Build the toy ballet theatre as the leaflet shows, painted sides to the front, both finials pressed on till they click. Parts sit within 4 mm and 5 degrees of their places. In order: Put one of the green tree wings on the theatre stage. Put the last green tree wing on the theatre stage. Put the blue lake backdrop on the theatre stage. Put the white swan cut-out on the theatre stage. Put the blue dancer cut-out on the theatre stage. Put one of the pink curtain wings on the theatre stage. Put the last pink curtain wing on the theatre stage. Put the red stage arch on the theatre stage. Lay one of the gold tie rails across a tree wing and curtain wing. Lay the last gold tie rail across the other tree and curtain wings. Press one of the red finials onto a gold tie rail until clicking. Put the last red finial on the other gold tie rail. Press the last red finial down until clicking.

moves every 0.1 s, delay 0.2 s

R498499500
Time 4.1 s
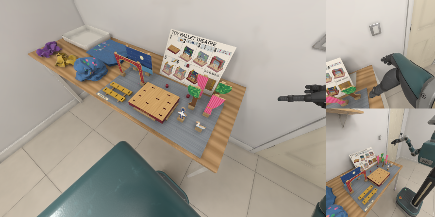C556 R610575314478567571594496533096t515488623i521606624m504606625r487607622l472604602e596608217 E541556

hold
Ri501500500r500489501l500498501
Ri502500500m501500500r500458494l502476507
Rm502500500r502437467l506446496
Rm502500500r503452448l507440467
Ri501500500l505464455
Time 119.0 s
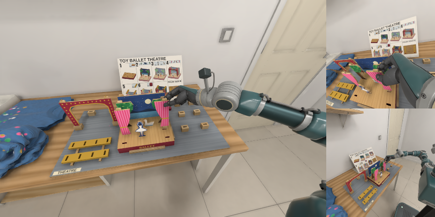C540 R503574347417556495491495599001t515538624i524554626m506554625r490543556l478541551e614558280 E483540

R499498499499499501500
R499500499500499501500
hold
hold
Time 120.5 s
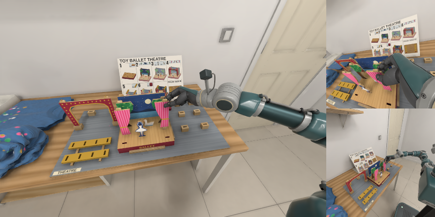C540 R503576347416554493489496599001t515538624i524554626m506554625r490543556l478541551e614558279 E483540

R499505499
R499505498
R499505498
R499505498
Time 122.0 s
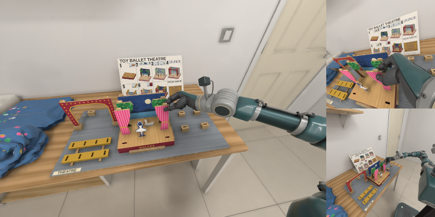C540 R503580347416554493489496599003t515537625i524555626m506555625r490543556l478541551e614559279 E483540

Rt500498499i500502499m500502499
Rt500498500i500503500m500503500
Rt500497500i500503500m500503500
Rt500498500i500504500m500503500r500499502l500499503
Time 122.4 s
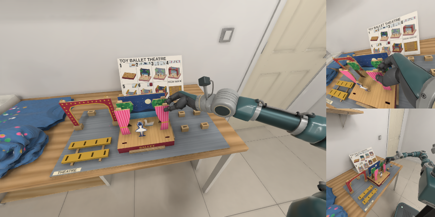C540 R503580347416554493489496599007t515535624i524557626m506557625r490543556l478541551e614559279 E483540

Rm500502500r500498506
Rr500499504l501497504
R499495499l501499504
R499487498r500498504l501500504
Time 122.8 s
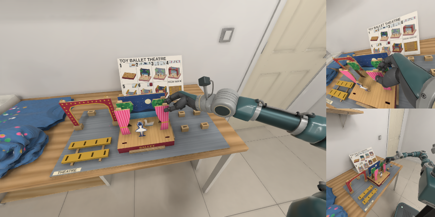C540 R503580347416554493489496599013t515533624i524561626m506560625r490541560l478540555e614559279 E483540

R493479499500500499500
R483474501500500498500l500500502
R470476503501500495500r500500502
R458481504501500493500
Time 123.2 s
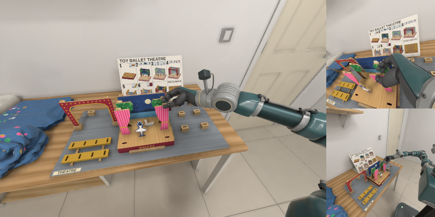C540 R500573347417555493489496599013t515533624i524561626m506560625r490539564l479539559e612558283 E483540

R450487505501500492500t500494500i500506500m500506500r500501501e465484546
R447491506502501492500t500493500m500507500r500501501
R447494505502501492500i500505500
R447496505501500491500
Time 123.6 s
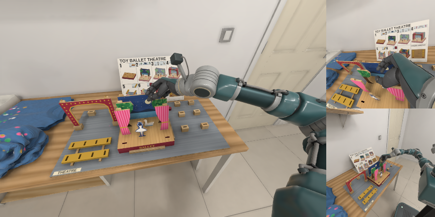C540 R478567350425566495489496599024t515528624i524566625m506566625r490540566l478539559e598552302 E483540

R447496506502500491500e447483534
R447497505502500492500e446482528
R447497505502500492500e444482523
R447497505502501492500e441484519
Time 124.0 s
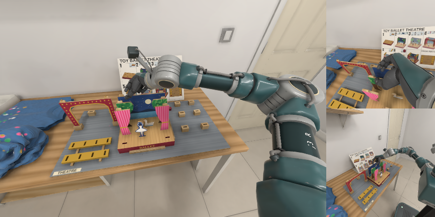C540 R459566353433574495488496599026t515526624i524567626m506567625r490540566l478539559e575544317 E483540

R447497506502501491500e440485514
R447497506501500491500e439486509
R447498505501500492500e439487504
R448500505502500492500
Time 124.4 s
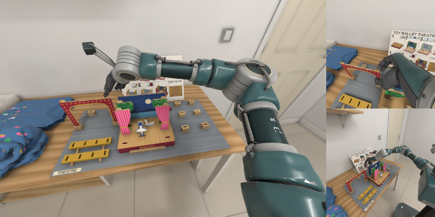C540 R437565356443582497488496599026t515526624i524567626m506567625r490540566l478539559e549537323 E483540

R452503505502500493500
R460506504502501494500
R472510502501501496500
R484510501501500498500
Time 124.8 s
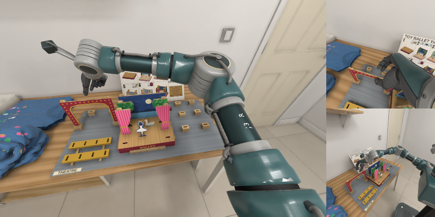C540 R417567359452588498488495599026t515526624i524567626m506567625r490540566l478539559e526535322 E483540

R494508500
R499504499
hold
hold
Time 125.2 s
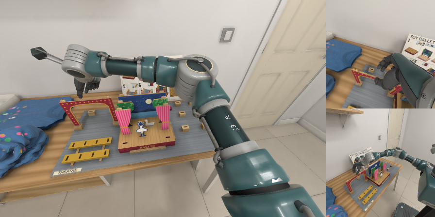C540 R413570359454589499488495599026t515526624i524567626m506567625r490540566l478539559e521537322 E483540

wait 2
R500507499
R500514500500500499500e499504501
R500520500
R499521499t500502500i500497500m500498500
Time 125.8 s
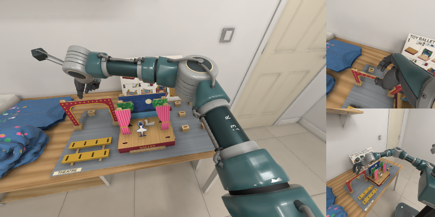C540 R413572359454589499488495599026t515526624i524567626m506567625r490540566l478539559e521538322 E483540

R500519498t500504500i500494500m500495500
R500512499t500504500
Rt500504500m500496500
Rt500501500m499500500
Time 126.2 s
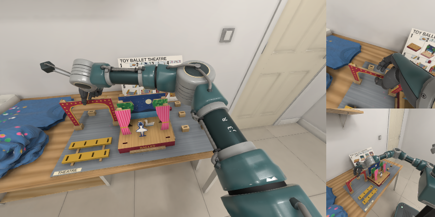C540 R413581359455589499488495599020t515529624i524563626m506564625r490540566l478539559e521541323 E483540

Rt500503499i500497499m500498499r500500499
Rt500501500i500497500m500498500r500500501
R499500499t500503500i500495500m500496500r500500501
Rt500502501m500496501r500500501
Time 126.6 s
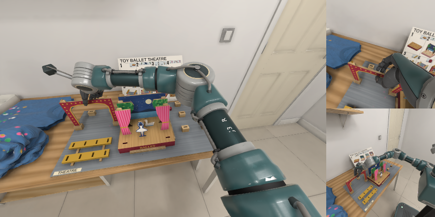C540 R413581360455589499488495599013t515532624i524559625m506561625r490540566l478539559e521541323 E483540

Rt500503500i500495500m500496500r500500499
Rt500504500i500495500m500495500
Rt500504500i500495500m500495500
Rt500499500i500499500m500495500
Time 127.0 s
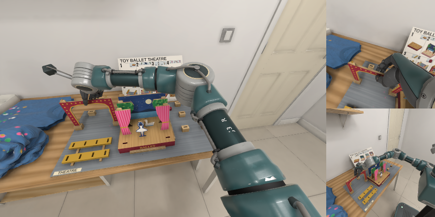C540 R413581360455589499488495599004t515535624i524554626m506555625r490540566l478539559e521542323 E483540

Rt500504499i499497499m500499499
Rt501512496i498494497m500497497r500500498l501500498
Rt502518493i498492496m499495496r500500497
Rt502517494m499494497r500500497l501500497
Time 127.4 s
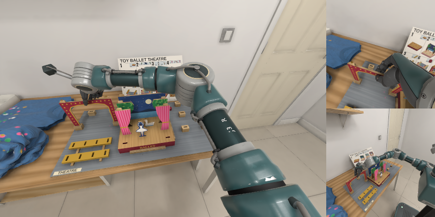C540 R413581360455589499488495599003t515536624i524553626m506554625r490540565l479539559e521542323 E483540

R500499498i498491497r500500497
Rm500493497r500500497l500500498
Rr500500497l500500498
Rr500500497l500501498
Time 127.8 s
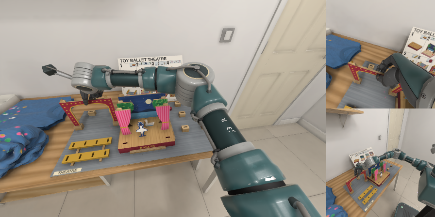C540 R413582359455589499488495599001t515537624i524553626m506553625r490540561l479539555e521541323 E483540

R500494499
R500485499r500501498l500501498
R500479497
R500478494e498489497
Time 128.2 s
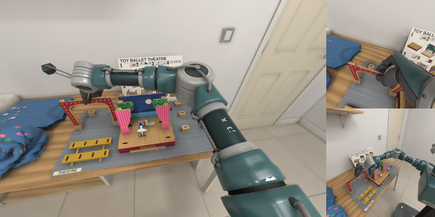C540 R413579360455589499488495599001t515537624i524552626m506553625r490540558l479540553e521540323 E483540

R502481484m499494497r500501499l500501499e501487497
R504485468e507486497
R507489455e509485497
R509493447r499501499
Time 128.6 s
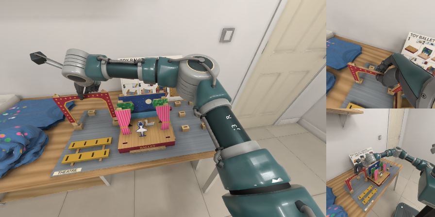C540 R414571353455589499488495599001t515537624i524552626m506553625r490541557l478542552e523534321 E483540

R515495446
R524495451
R536495462e529489499
R547496474e541491499
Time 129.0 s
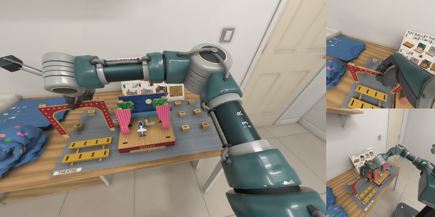C540 R421568331454589499488494599001t515537624i524552626m506553625r490542556l478542551e528529321 E483540

R554496487e550498500
R556496497e556503498
R556498503e559507495
R556498506e560509490
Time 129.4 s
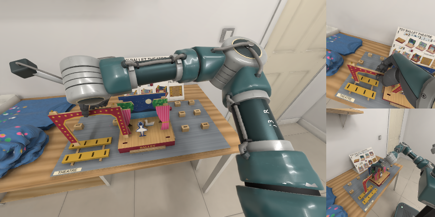C540 R443566325454589499488494599001t515537624i524552626m506553625r490542556l478542551e548527320 E483540

R555499508
R555500508
R551503508
R544507507
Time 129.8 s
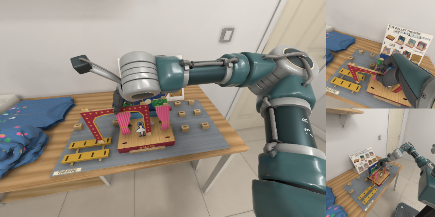C540 R467566328454589499488494599001t515537624i524552626m506553625r490542556l478542551e574533315 E483540

R532510504e536514481
R518511502
R507508500
hold
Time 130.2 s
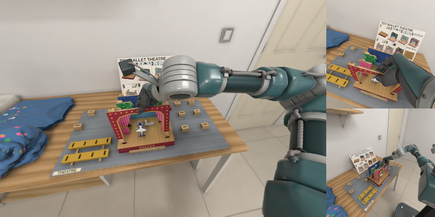C540 R481570331454589499487494599001t515537624i524552626m506553625r490542556l478542551e588539307 E483540

hold
R500500499i497491496r500501499
hold
hold
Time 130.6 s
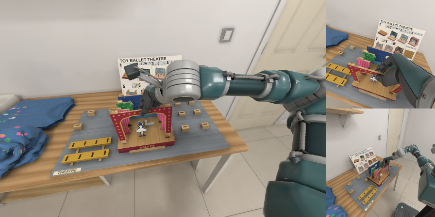C540 R482571331455589499488495599001t515537624i524552626m506553625r490542556l478542551e589540307 E483540

R499499499
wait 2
R499500498500501500500
R498501498501502500500
R498502499501502500500
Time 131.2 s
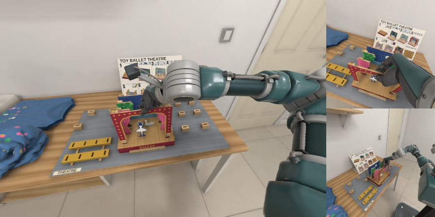C540 R482571331455589499488495599001t515537624i524552625m506553625r490543556l478542551e589540307 E483540

R499502499500502500500
hold
R499500498
hold
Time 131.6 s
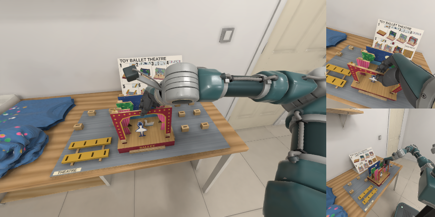C540 R482572331455589501491494599001t515537624i524552625m506553625r490543556l478542551e589540308 E483540

hold
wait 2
R499500499501500500500
R499501499
R499503498
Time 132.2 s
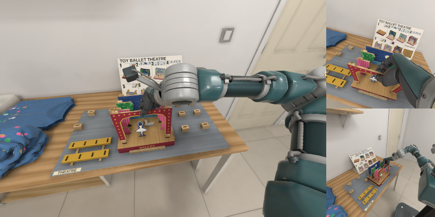C540 R481572331454589501491494599001t515537624i524552625m506553625r490543556l478542551e588540308 E483540

R500505498
R500505499
R499505499
R499505499
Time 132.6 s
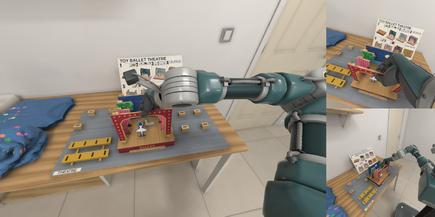C540 R482574331455589502491494599001t515537624i524552625m506553625r490543556l478542551e589541308 E483540

R499505498
R499504498
R499504499
R499505499
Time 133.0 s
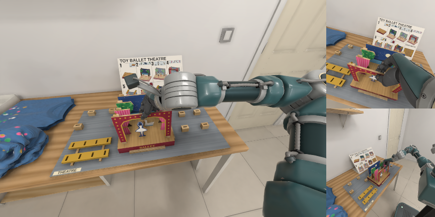C540 R481576331454589502491493599001t515537624i524552625m506553625r490543556l478542551e589542308 E483540

R500505499
R500505498
R500504499
hold
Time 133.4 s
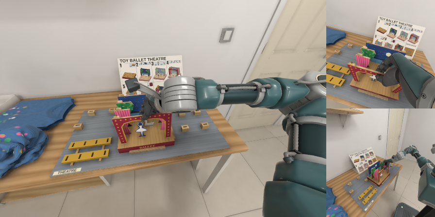C540 R482579331454589502491494599001t515537624i524552625m506553625r490543556l478542551e589543308 E483540

R499500499
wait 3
Rt501508497i499495498m500497498
Rt501500500i500499500m500499500
Rt500499500i500501500m500501500
Rt500499500i500502500m500502500
Rt500499500i500502500m500503500
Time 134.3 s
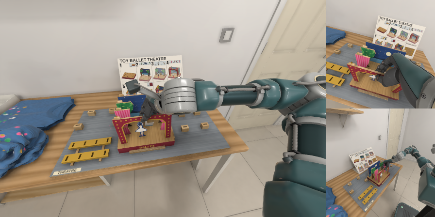C540 R482579331454589502491494599004t515535624i524553626m506554625r490543556l478542551e589543309 E483540

Rt500498500i500503500m500503500
Rt500497500i500503500m500503500
Rt500498500i500506500m500503500r500499504l501498502
Rt500501500m500503500l501498503
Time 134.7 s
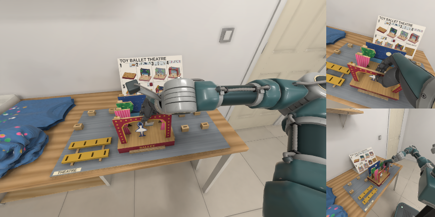C540 R481579331454589502491494599009t515533624i524556626m506558625r490543556l478542551e589543309 E483540

Rt500501500r500497504l500498506
R499494499r500499505
R499485499r500499505
R496475498r500501503l501500502
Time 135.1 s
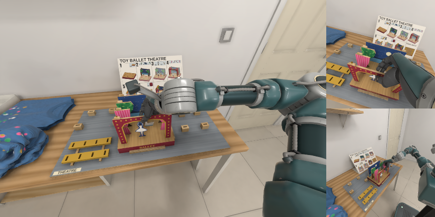C540 R481578331454589501491494599013t515533624i524561626m506561625r490540562l478539557e589543309 E483540

R489468498500500499500r500500502l501500502e489480502
R476469499500499496500
R461476498501499493500r500500501
R451488498501499492500t500494500i500505499m500506500
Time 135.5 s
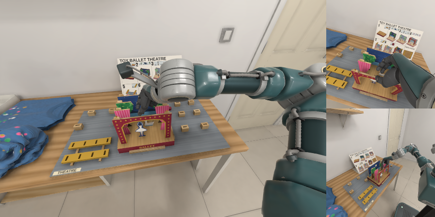C540 R477566331457590501490494599013t515533624i524561626m506561625r490540565l479539559e582535311 E483540

R446499498501499492500t500489500i500511499m500512500e438479517
R446506498501499492500t500484500i500516500m500516500e437483513
R446509498501500492500e436488509
R447512498501500492500e436494505
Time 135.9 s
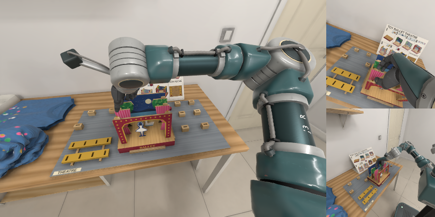C540 R455565330468595502488494599035t515522624i524572625m506572625r490540566l479539560e556525318 E483540

R447514498501499492500e437498501
R449519498501499493500e440503498
R452526498501499493500e443508496
R459534498501499494500e451516497
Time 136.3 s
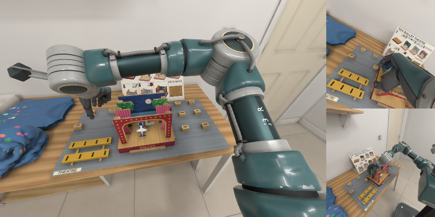C540 R434571330480598502486495599047t515516624i524578625m506578625r490540566l479539560e529524319 E483540

R467541499501499496500e459519497
R476547499501500497500
R484549499501500498500e476533503
R490548499500500499500e486545508
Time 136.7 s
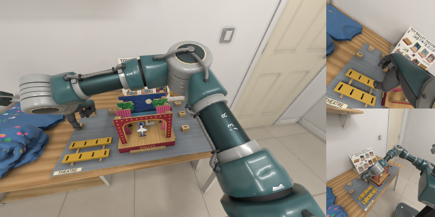C540 R419589330488599502485496599048t515516624i524578625m506578625r490540566l479539560e511531317 E483540

R496543499e493549509
R499533498e499542507
R500522498e500530504
R500511499e501517502
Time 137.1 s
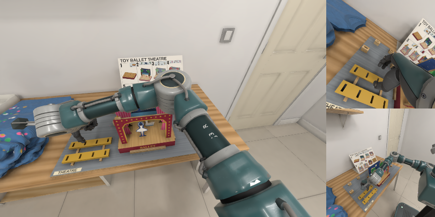C540 R417607330489599502485496599048t515516624i524578625m506578625r490540566l479539560e507549320 E483540

R501504499
hold
R500500499
hold
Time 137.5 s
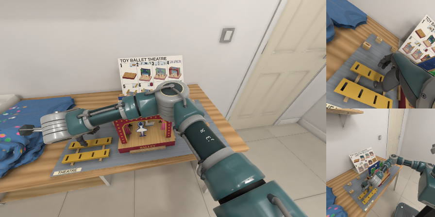C540 R417610330489599502485496599048t515516624i524578625m506578625r490540566l479539560e507554321 E483540

hold
hold
hold
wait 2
Re497489498
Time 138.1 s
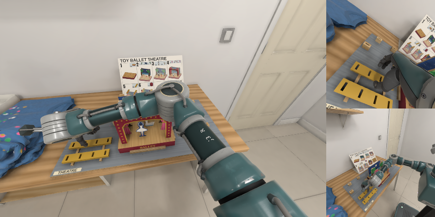C540 R417610330489599502485496599048t515516624i524578625m506578625r490540566l479539560e507554321 E483540

Re498480497
Re496475495
Re497478495
R500499500
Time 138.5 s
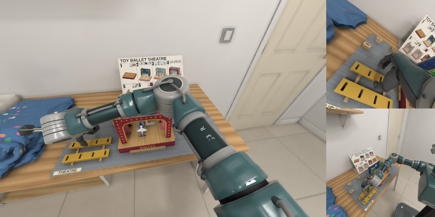C540 R416610330489599502485496599048t515516624i524578625m506578625r490540566l479539560e506547320 E483540

hold
hold
R500500499
R501505499
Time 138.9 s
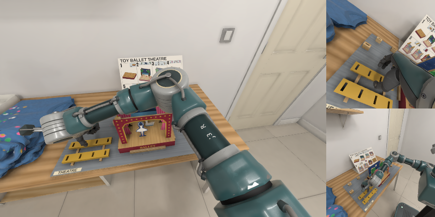C540 R416610330489599502485496599048t515516624i524578625m506578625r490540566l479539560e506544319 E483540

R502511499501499500500e501513503
R501517500e503524505
R501518500t500503500i500497500m500498500e501526504
R501515500t500504500i500498500m500499500e502523503
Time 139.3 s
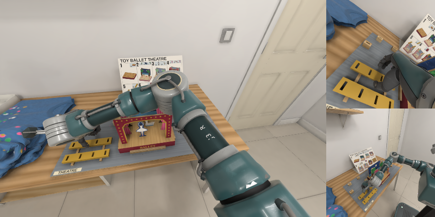C540 R417615330489599503484495599048t515516624i524578625m506578625r490540566l479539560e506549320 E483540

R500509499t501509499i499496499m500497499r500500498l500500498e502517502
Rt500501500i500499500m501500500r500500501l501500500
Rt500498500m500499500r500500501l500500501
Rm500500501l500500501
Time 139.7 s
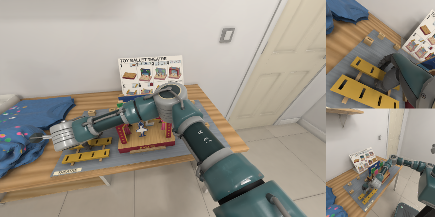C540 R417619330489599503484495599040t515521624i524575625m506576625r490540566l479539559e507556321 E483540

Rt500504500i500495500m500496500
Rt500504500m500496500
Rt500504500i500495500m500495500
Rt500503500i500495500m500496500
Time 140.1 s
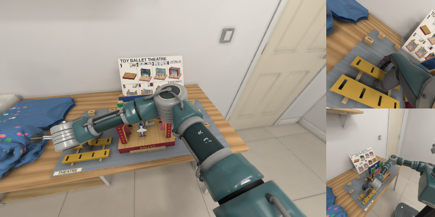C540 R417619331489599503484495599035t515522624i524571625m506573625r490540566l479539560e507556321 E483540

Rt500503500i500498500m500496500
Rt500499500i500501500m500495500
Rt500502500i500498500m500499500
Rt500508499i499495499m500498499r500500498l500500499
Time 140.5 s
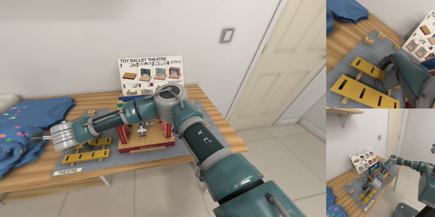C540 R417619330489599503484495599032t515522624i524570626m506569625r490540566l479539560e507556321 E483540

Rt501514497i499493498m500496498r500500497l501500497
Rt501515496i499493498m500494498r500500497
Rt501515496i499492498r500500497l501501497
Rt501514497m500493498r500500497
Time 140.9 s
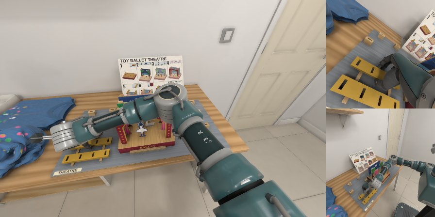C540 R417619330489599503484495599030t515524624i524568625m506569625r490540563l479539557e507556321 E483540

Rr500500497l500500498
Rr500500497l500500498
hold
R500496499r500501497l500501498
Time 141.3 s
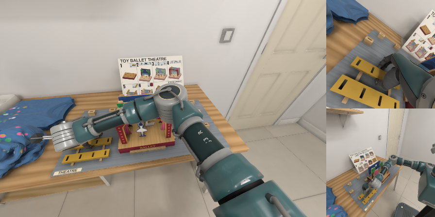C540 R417619330489599503484495599029t515524624i524568625m507568625r490540560l479540554e507556321 E483540

R500489499e502505501
R501482503500497500500e507505503
R504478509500493500500r500501499l500501498
R507474517500488500500
